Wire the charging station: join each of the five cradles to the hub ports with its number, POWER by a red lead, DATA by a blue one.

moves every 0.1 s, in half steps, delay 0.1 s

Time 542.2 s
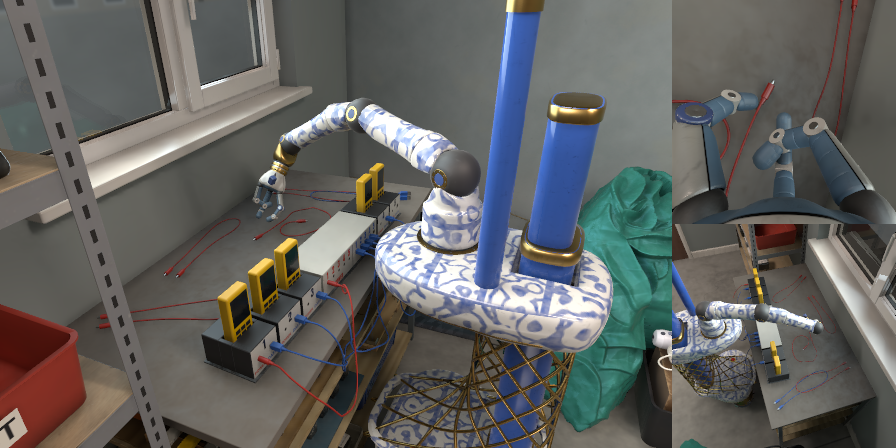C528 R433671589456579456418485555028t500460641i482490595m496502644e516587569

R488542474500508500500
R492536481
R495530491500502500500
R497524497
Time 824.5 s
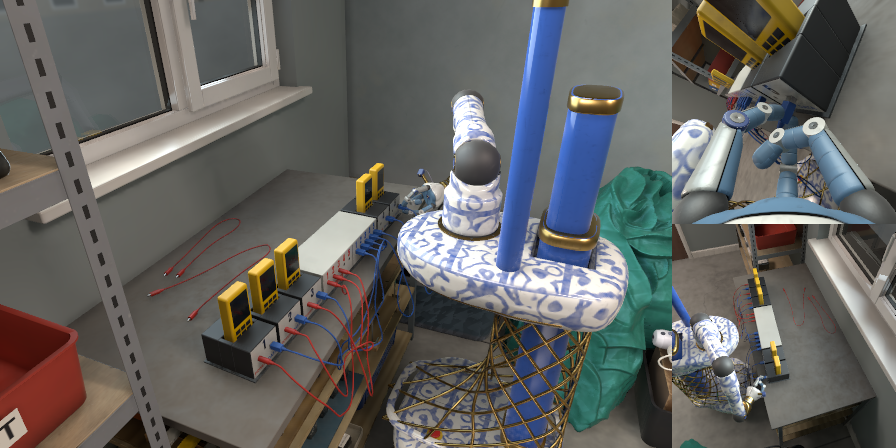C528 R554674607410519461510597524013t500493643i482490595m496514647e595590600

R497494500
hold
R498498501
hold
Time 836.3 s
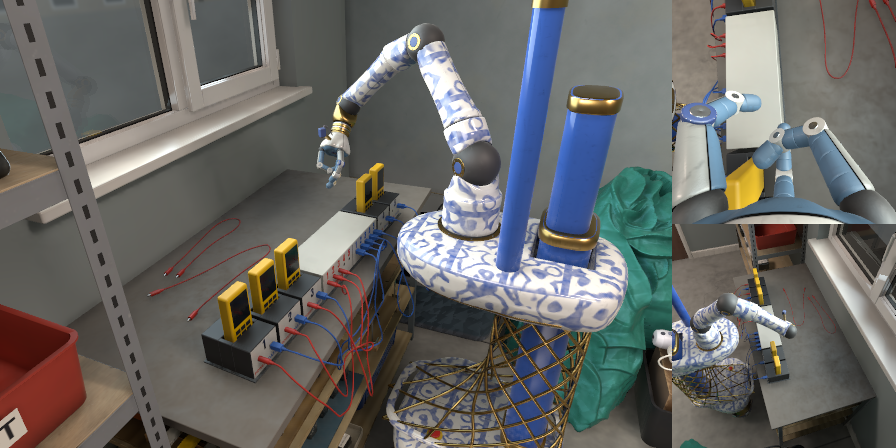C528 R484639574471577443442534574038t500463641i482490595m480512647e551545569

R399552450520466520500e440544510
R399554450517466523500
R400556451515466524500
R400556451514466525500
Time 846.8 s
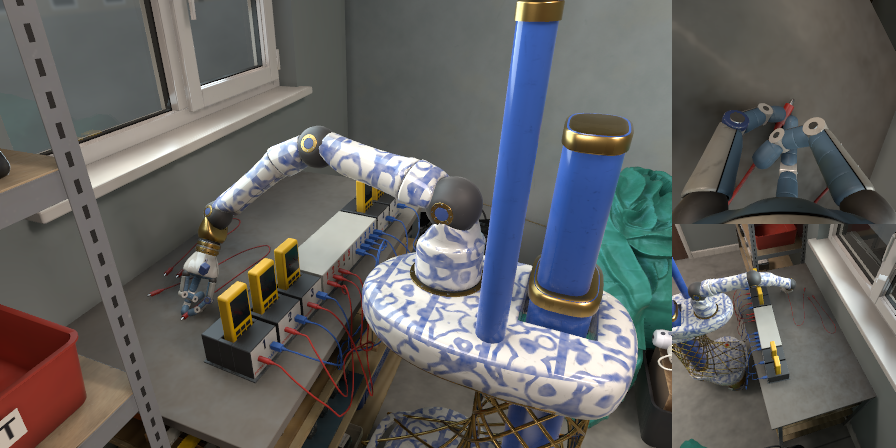C528 R402683486470579446406485530011t500492642i482490595m497511645e488588510

R503480503
R505460509
R508446512
R506444513
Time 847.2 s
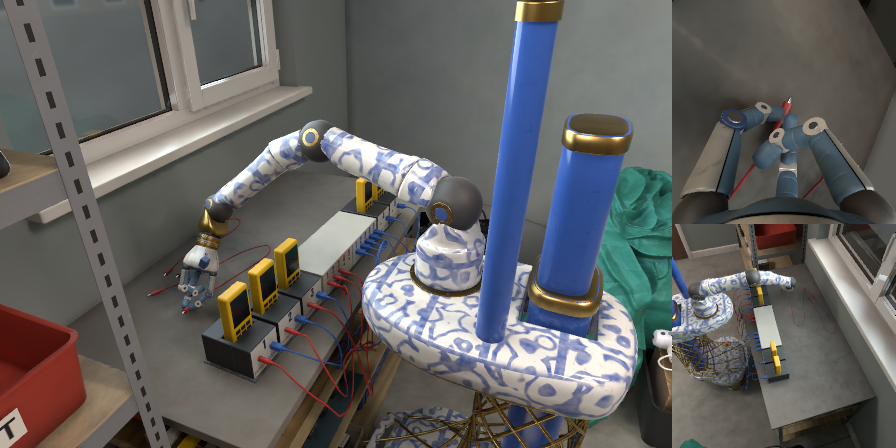C528 R403675488470579446406485530010t500491643i482490595m499510645e490583511

R506452510
R504464507
R503482503
R501494502
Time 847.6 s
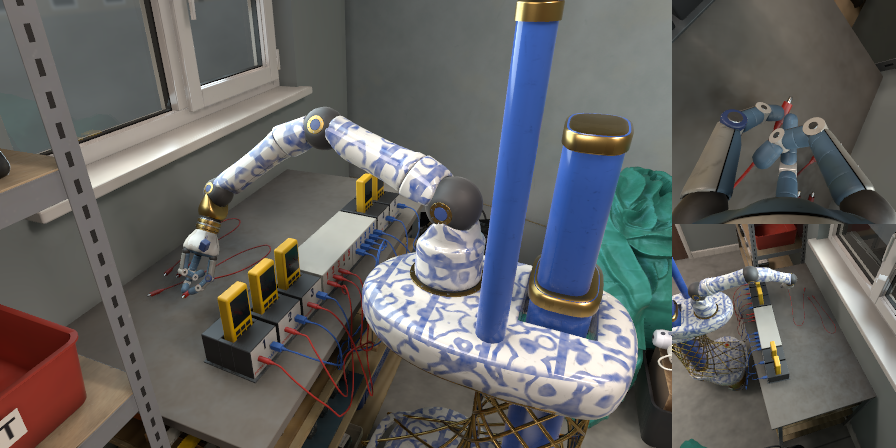C528 R404668489470579446406485530010t500491643i482490595m499510645e492577511

hold
hold
B500501500
B499507500
B499517500
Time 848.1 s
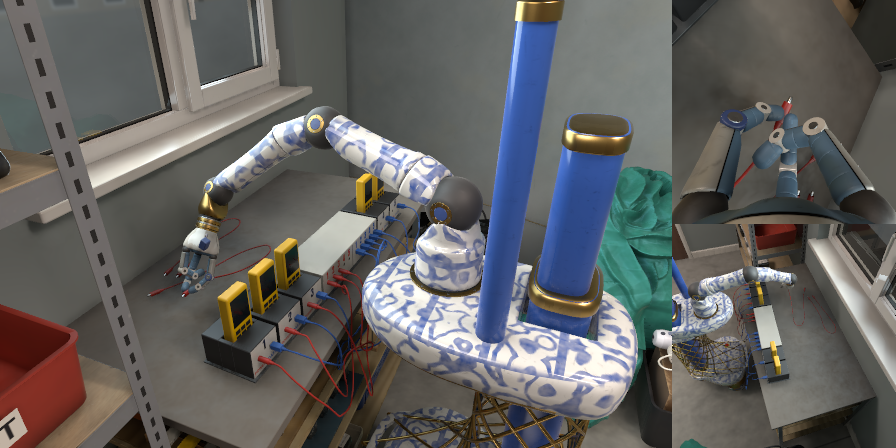C528 R404668489470579446406485530010t500491643i482490595m499510645e491577510

B498524500
B498523500
B499514500
hold
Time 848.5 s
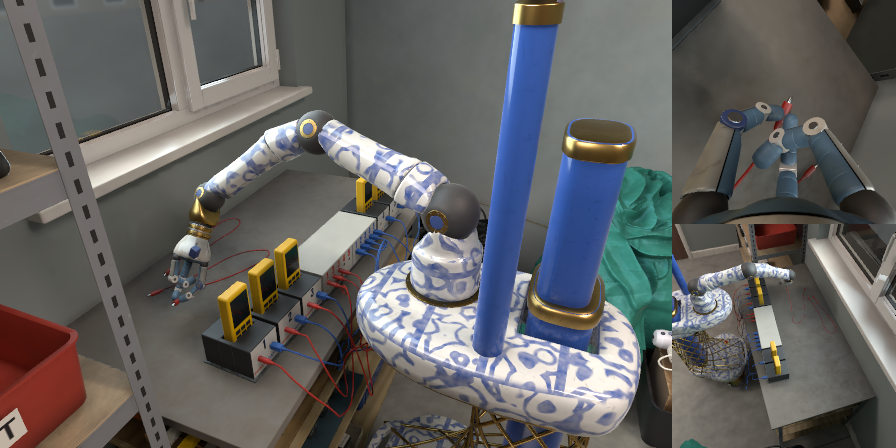C528 R401668480470579446406485530010t500491643i482490595m499510645e488577502

hold
hold
hold
hold
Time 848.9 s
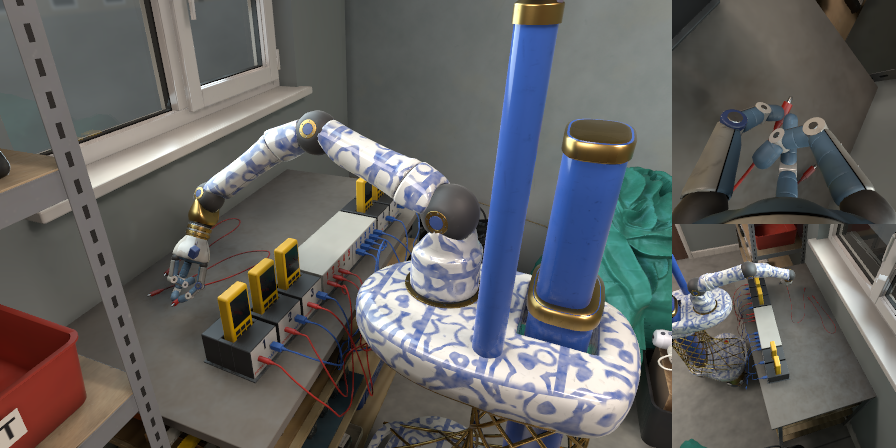C528 R401668480470579446406485530010t500491643i482490595m499510645e488577502

hold
R519488516499506498500
R538476536499510496500
R561462556499516493500
R574456568498520491500
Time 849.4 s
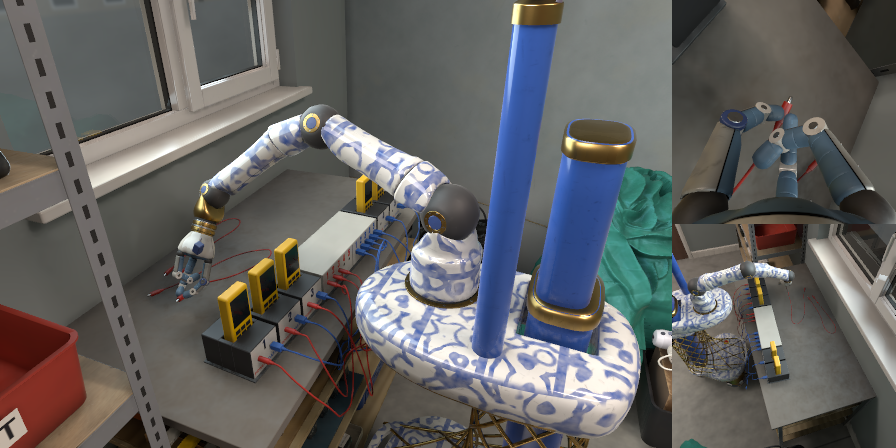C528 R406664485469579448407487535010t500491643i482490595m499510645e495570505

R584450576498524491500
R589448579497524490500
R592446579495524488500
R591446578494524490500
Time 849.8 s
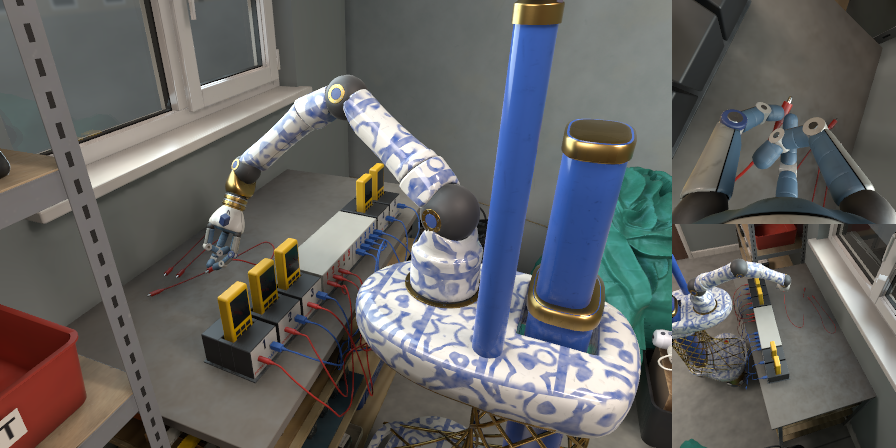C528 R425654502465580452415494552010t500491643i482490595m499510645e511555509

R591446578495524491500
R591446578495524491500
R592444576494522490500
R592442574492522491500
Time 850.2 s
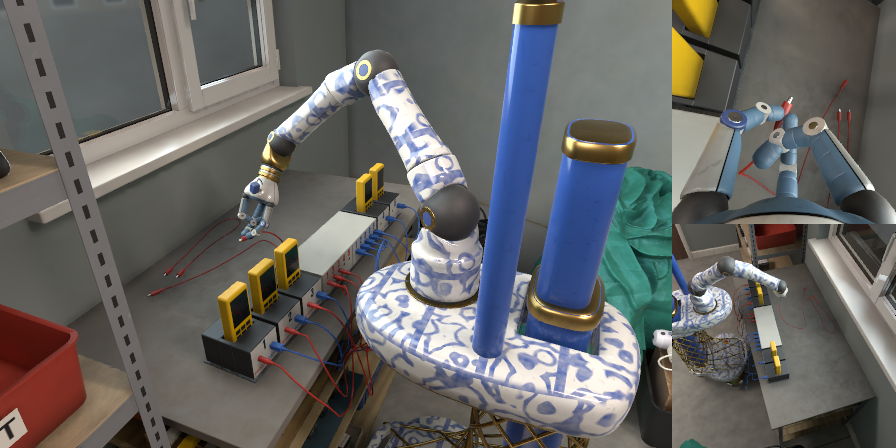C528 R445642518461581456426501567010t500491643i482490595m499510645e526545508

R593440571493524492500
R594438567495524494500
R596434560495522497500
R598430553495522497500
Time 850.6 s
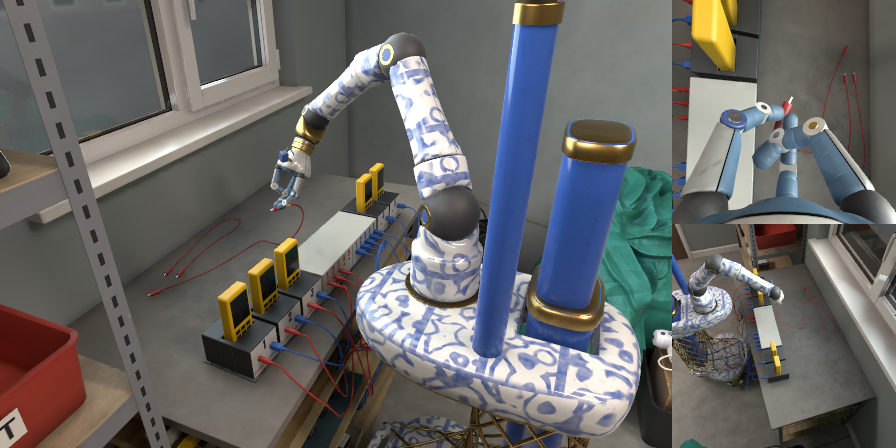C528 R465629533457581460440507579010t500491643i482490595m499510645e538537503

R597424543495520497500
R597420533493518498500
R599418526493518498500
R599418517493518498500
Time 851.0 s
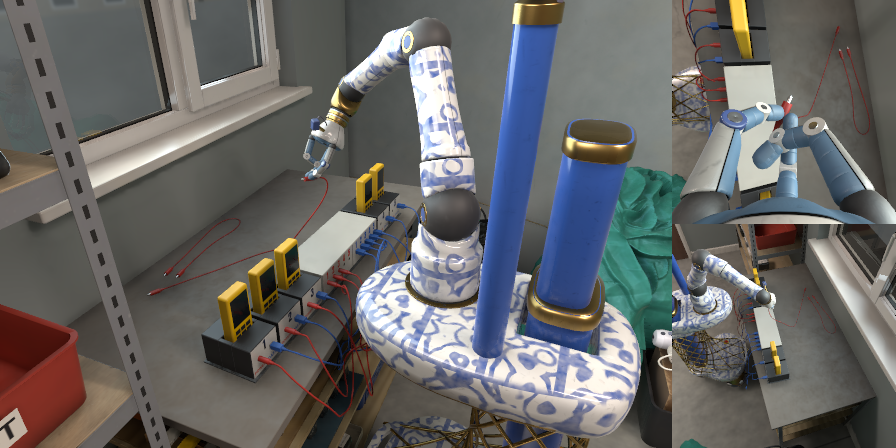C528 R486612542452580464453511587010t500491643i482490595m499510644e548531495

R601418511493518498500
R606424507492520497500
R612442501488522495500
R614470492485526495500
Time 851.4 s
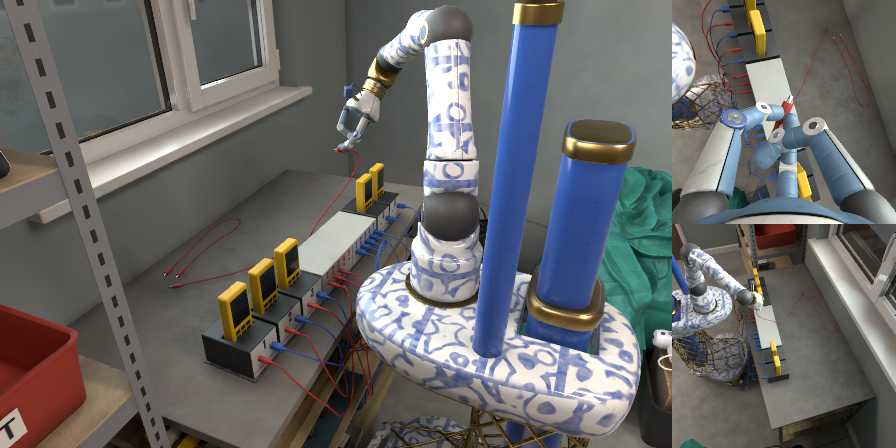C528 R509596543448579468467516593010t500491643i482490595m499510644e554526485

R595528482482528494500
R570582474482526494500
R542612472482522494500
R522622470484518493500
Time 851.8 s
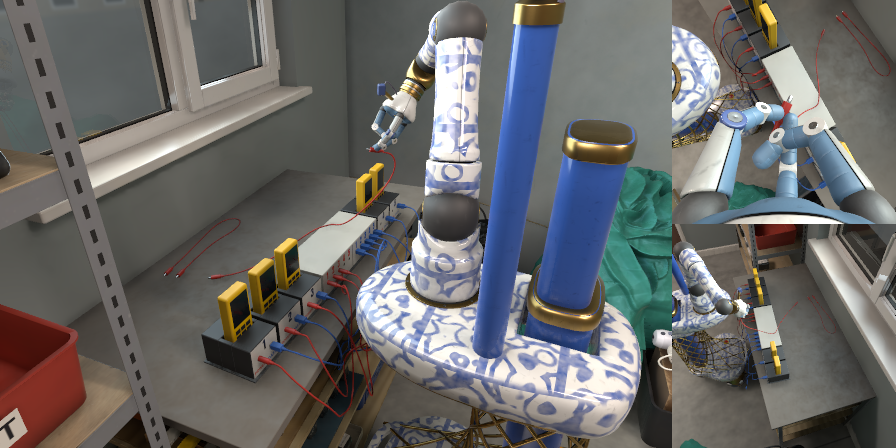C528 R527605539444577469487529595010t500491643i482490595m499510644e558526485

R512626471485518492500
R505626472485518492500e518524545
R501626470486518493500
R497624469488518495500
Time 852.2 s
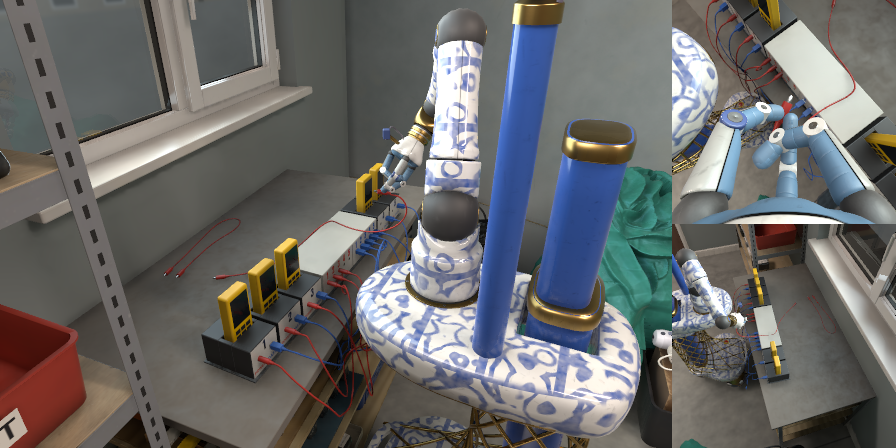C528 R529633533443575467501541591010t500491643i482490595m499510644e561532496

R489620462485524497500
R479614457482528500500
R470602449479534503500
R459584446477538504500
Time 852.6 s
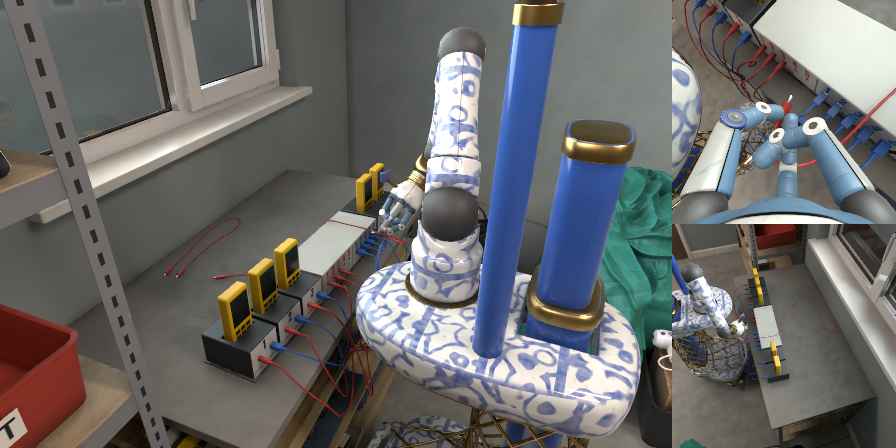C528 R525659524436571469518553583010t500491643i482490595m499510644e566543510

R460558453480534504500
R467538465485528505500
R471522485491516502500
R474510504
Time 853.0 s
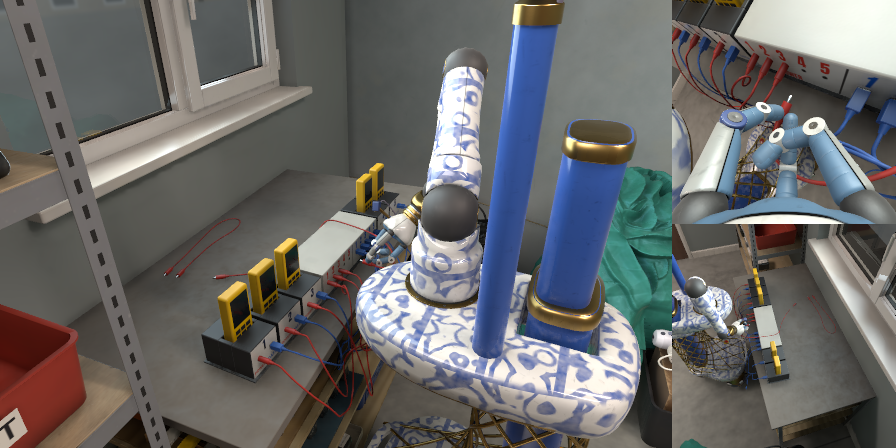C528 R517671515427564475533565569010t500491643i482490595m499510644e570552517

R478504511
R484500509
R491498505
hold
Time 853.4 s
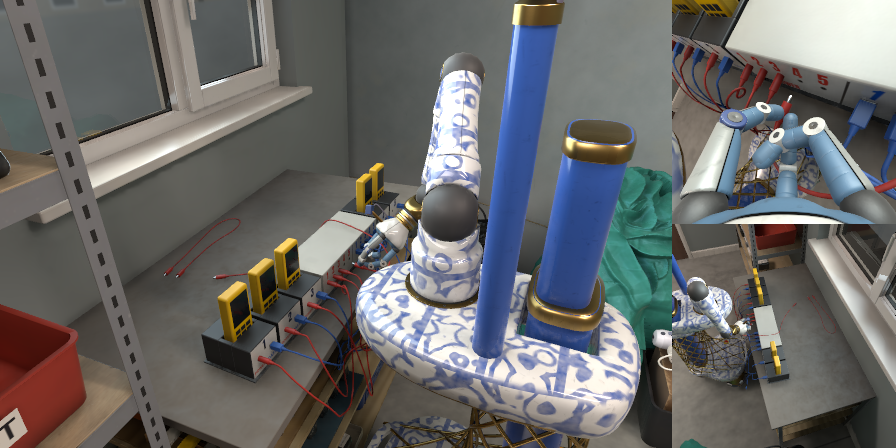C528 R513672517427564475534565568010t500491643i482490595m499510644e568553518

hold
hold
hold
R494506505495498491500
R488512508491496484500
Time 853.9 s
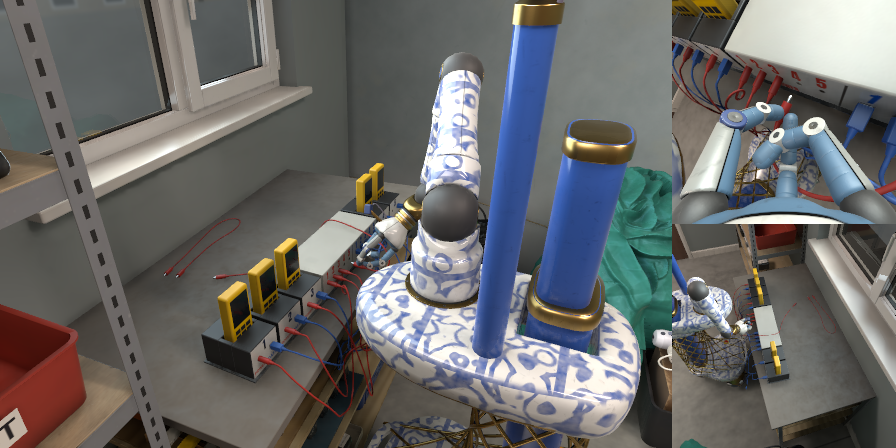C528 R513672517428565475534565568010t500491643i482490595m499510644e566552519

R485508507494496487500
R488502505
R494500502
R494500502
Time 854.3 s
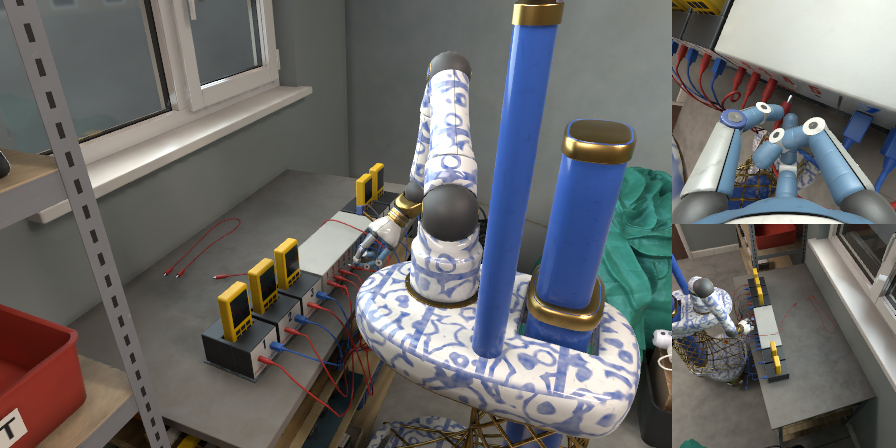C528 R510674518433569471538565566010t500491643i482490595m499510644e561552519

hold
hold
hold
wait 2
R497498503498498501500
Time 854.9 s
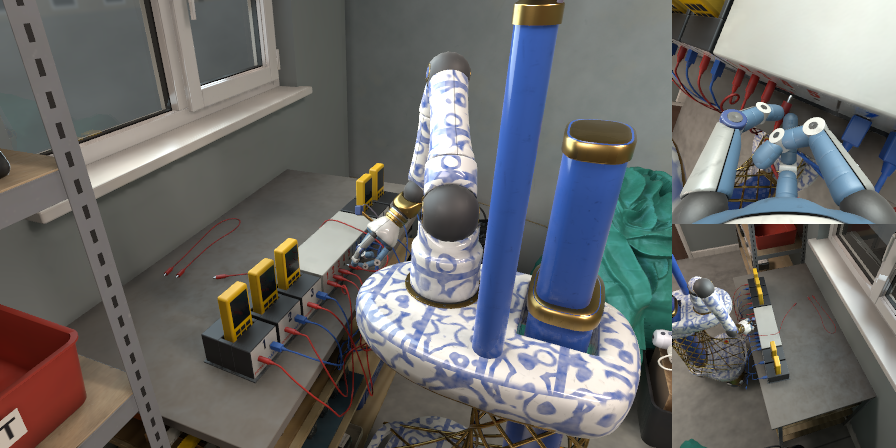C528 R510674519433569471538565566010t500491643i482490595m499510644e561552519

R494498502
R494500502
R494500502
R494500502
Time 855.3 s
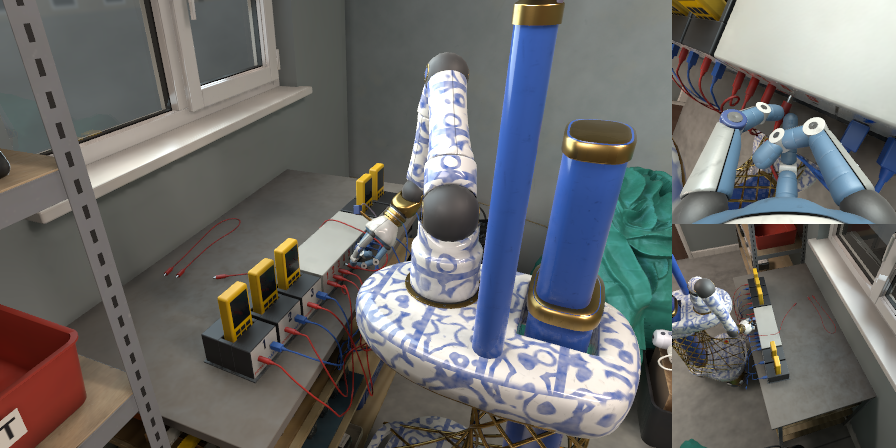C528 R508673519433568470537565566010t500491643i482490595m499510644e560553520

hold
R498498501
hold
hold
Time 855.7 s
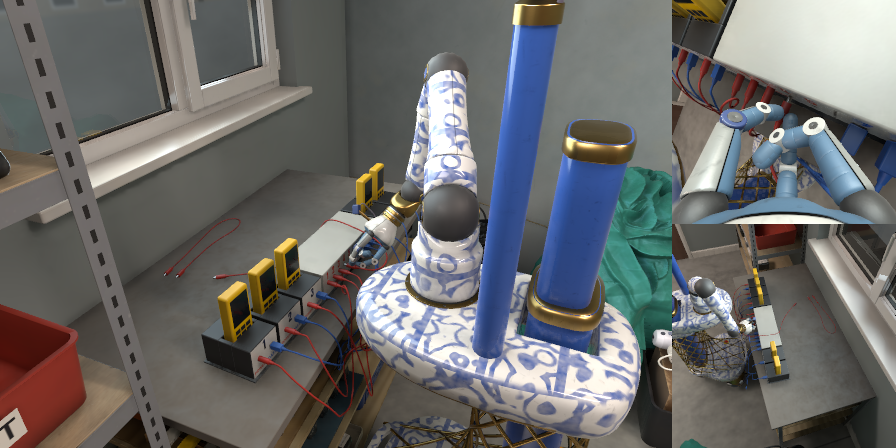C528 R508673520433568470537565566010t500491643i482490595m499510644e560552520

hold
hold
hold
hold
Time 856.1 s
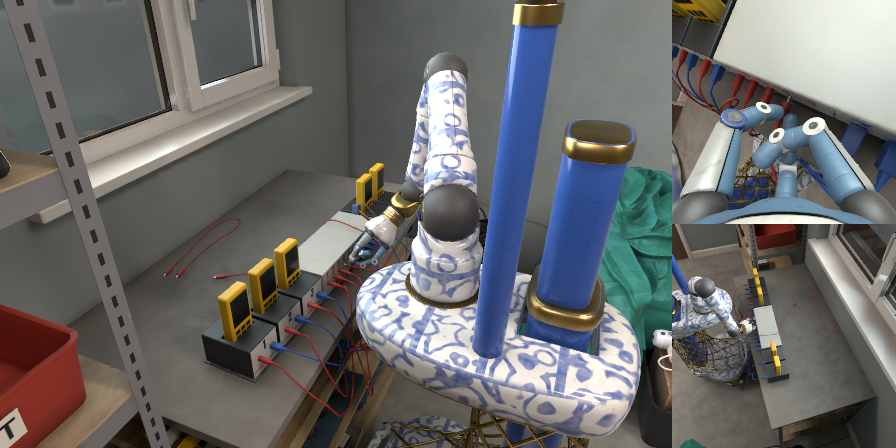C528 R508673520433568470537565566011t500491643i482490595m499510644e560552520

hold
hold
hold
R497500500
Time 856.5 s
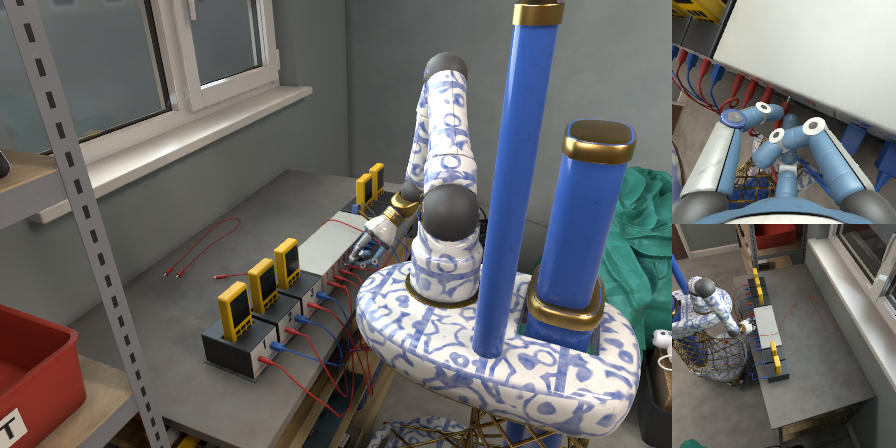C528 R508673520433568470537565566011t500491643i482490595m499510644e560552520

R496500501
R494500502
R493500504
R491500505
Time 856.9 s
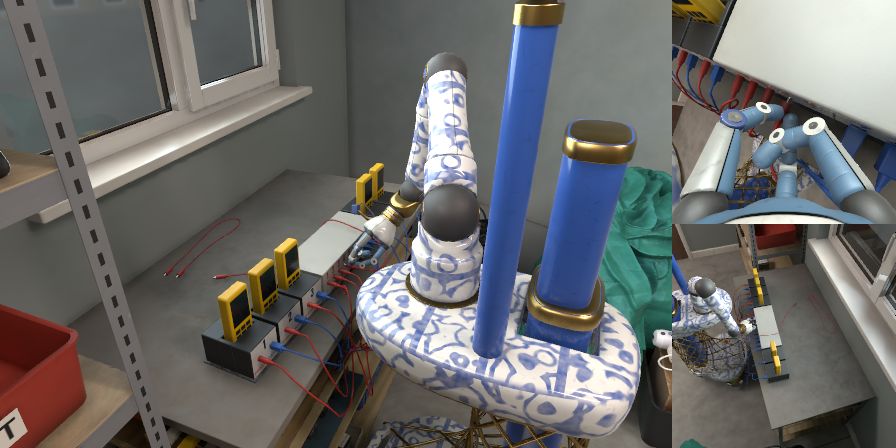C528 R507673520433568470537565566011t500491643i482490595m499510645e560553520

hold
R494500502t500498500m496496501
R498500501
Rm496497501
